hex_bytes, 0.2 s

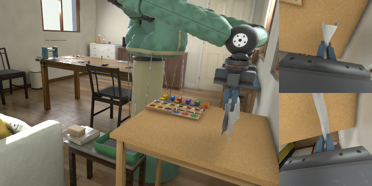R 299 212 619, 0 100 0, 87 0 -49, 10. L 374 213 754, 0 100 0, 87 0 -49, 9. Base. Camera 1151, 1 28 96, 100 -5 0

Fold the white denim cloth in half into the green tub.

7FC7EA7F5800800800F2B7FC7EA7F47F6803800F296A76D2801
